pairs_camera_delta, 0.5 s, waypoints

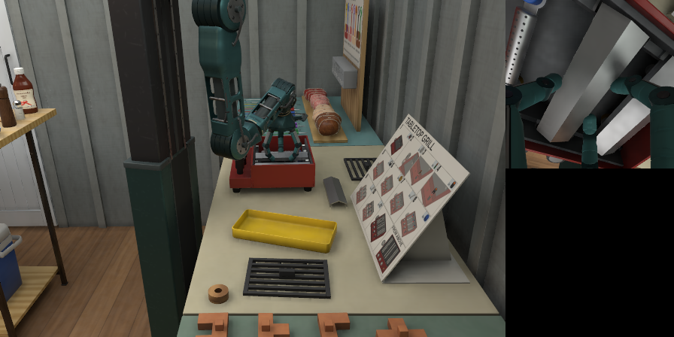R 97 -44 1500, 2 94 34, -2 35 -94, 61, tips 0 -45 152, 31 18 151, -30 18 152. Base. Camera 627, -3 -92 -39

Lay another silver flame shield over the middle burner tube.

position x=+0 y=+0 z=+0 rotation rx=+0.0 ry=+0.0 rz=+0.0 grip=+3 thumb thumb_x=+0 thumb_y=-2 thumb_z=+0 index index_x=+2 index_y=+1 index_z=+0 middle middle_x=-2 middle_y=+1 middle_z=+0 | base forward=+0 left=+0 turn_left=+0.0
